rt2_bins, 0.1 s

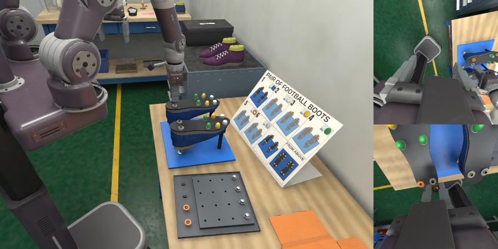R 437 -146 210, 0 -1 -100, -57 -82 1, 20. L 371 139 390, 0 0 -100, 57 -82 0, 94. Base. Camera -140 -749 724, 58 53 -62, 69 -72 3

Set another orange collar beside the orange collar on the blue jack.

0 128 128 124 128 128 128 255 128 128 128 128 128 128 0 128 128 128
